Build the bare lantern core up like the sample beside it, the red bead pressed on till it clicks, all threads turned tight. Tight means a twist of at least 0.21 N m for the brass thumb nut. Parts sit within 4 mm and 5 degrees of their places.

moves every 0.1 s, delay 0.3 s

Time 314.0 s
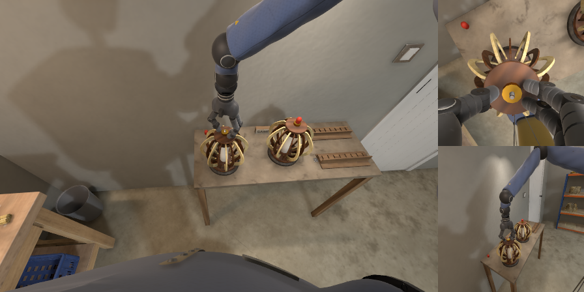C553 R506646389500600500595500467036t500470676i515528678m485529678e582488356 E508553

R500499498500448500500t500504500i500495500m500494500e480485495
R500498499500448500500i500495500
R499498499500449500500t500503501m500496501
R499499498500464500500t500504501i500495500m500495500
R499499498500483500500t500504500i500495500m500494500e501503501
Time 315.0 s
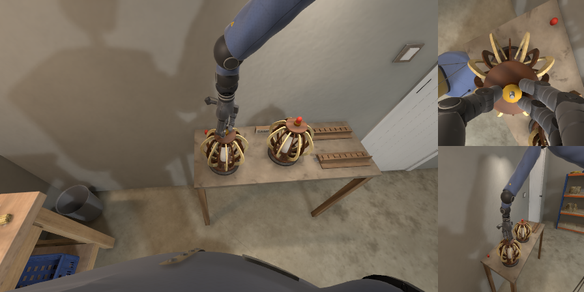C553 R507645388500600500542500591023t500476677i515522678m485521679e570476351 E508553

R498499500500552500500t500510497i500493498m500492498
R498499500500553499500m500493498e515519507
R498499500500553499500
R498499501500552500500
R499499501500552500500e516521506
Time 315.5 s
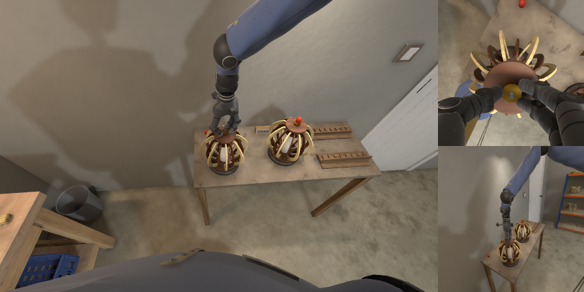C553 R506645388500600500589500545021t500476677i515520678m485520678e579484354 E508553

R500499501500552500500
R499499500501552500500e513517504
R500499500501552500500
R500499500500552500500
R500499500500552500500e512520504
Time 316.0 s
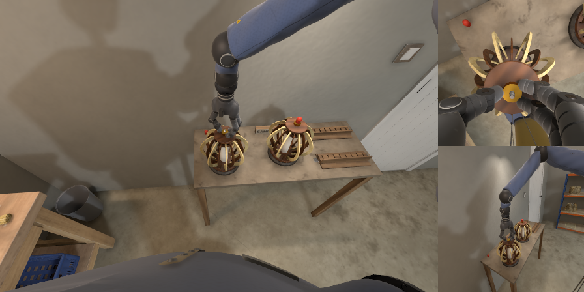C553 R506645389500600500589500454021t500477677i515521678m485520678e587494357 E508553

R500499500500552500500
R500499500500552499500
R500499500500552500500e510519503
R500499499500552500500
R501499499500552500500e509518502
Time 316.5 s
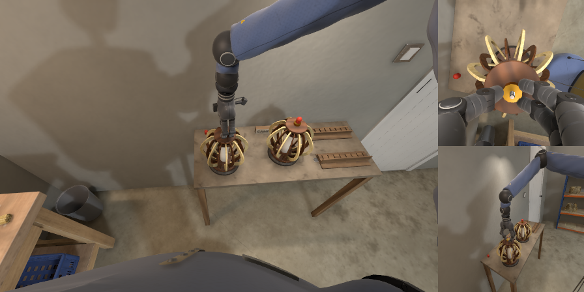C553 R507645389500600500514500401021t500477677i515521678m485521678e594503358 E508553

R500499498500551500500
R500500498500548500500e505515502
R500499498500545499500e502505501
R499499498500546499500
R499499498500548500500e506513501
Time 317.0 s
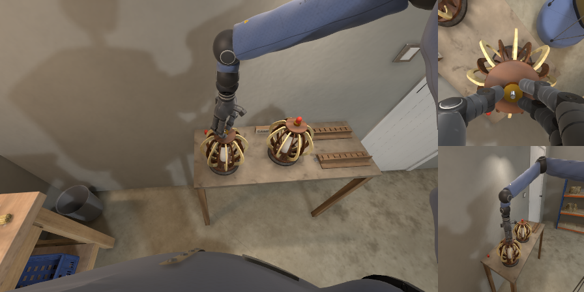C553 R507645389500600500429500430021t500478677i515521678m485521678e600512359 E508553

R499499498500549500500
R499500498500549500500e504516502
R499499498500550500500
R498499498500550500500e506515501
R498499499500550500500
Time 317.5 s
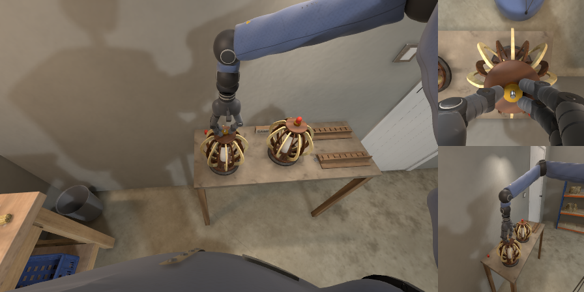C553 R507645389500600500400500508021t500478677i515521678m485521678e602517360 E508553

R498499499500550499500
R498499499500550499500e502515502
R498499499500545500500
R499499499501528500500
hold
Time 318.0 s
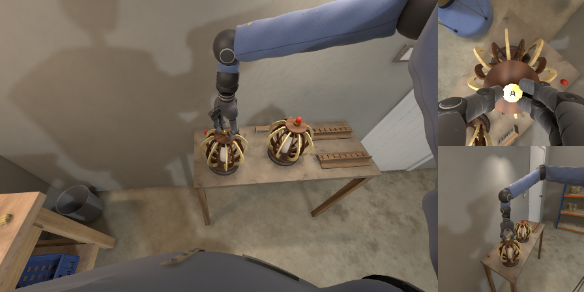C553 R507645388500600500444500583021t500477677i515521678m485521678e604525361 E508553

R499499499
hold
Rt500506497i500495498m500495498
R499500499500498500500t500502500i500498500m500498500e497495500
R499500499499493500500t500499500i500501500m500501500e495483499
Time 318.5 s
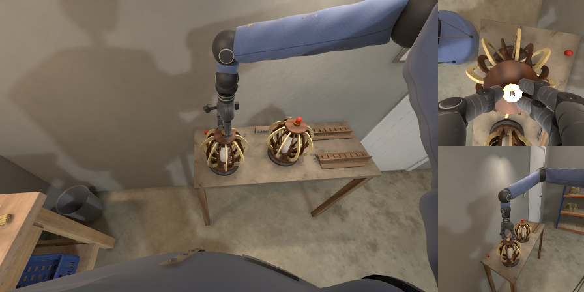C553 R507646388500600500484500599021t500477677i515521678m485520678e605529361 E508553

R499500499499480500500t500498500i500503500m500503500e492478499
R499500499500467500500t500497500i500504500m500504500
R499499499500459500500t500496500i500504500m500505500e495486499
R500499500500453500500t500494500i500505500m500506500
R500499500500450500500e496485498
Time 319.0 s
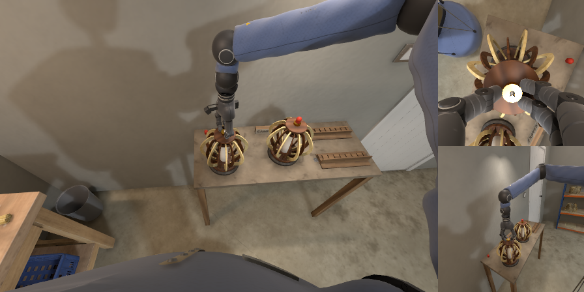C553 R507646388500600500465500594026t500475677i515524678m485522678e603522361 E508553

R499499500500452500500t500498500
R499499500500455500500e497496500
R498499499500455500500
R499499500500452500500
R499499500500450500500t500501500
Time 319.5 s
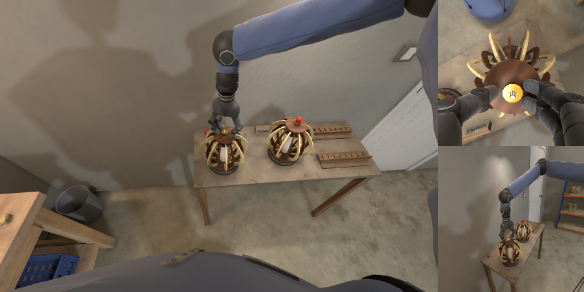C553 R507646389500600500407500537037t500469677i515529678m485528678e600514360 E508553

R499499500500449500500e493485498
R498499499500449500500
R498499499500449500500t500500499e490484498
R498499500500449500500
R498499500500448500500e490484498
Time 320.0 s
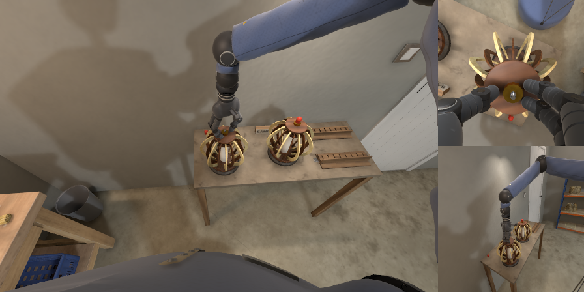C553 R507646389500600500413500451036t500470677i515529678m485529678e598509359 E508553

R498499499500448500500
R498499499500449500500e488485498
R498499499500449500500t500500501
R498499499500449500500e487483497
R498498499500448501500
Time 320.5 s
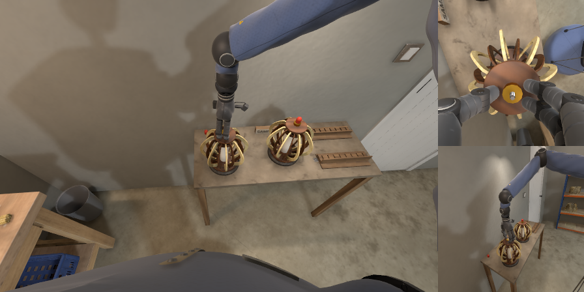C553 R507646389500600499488500401036t500470676i515529678m485529678e592500358 E508553

R498499498500449501500e486483496
R498499498501449500500
R498499498501449500500
R498499499500448500500e485486496
R499499499500448500500
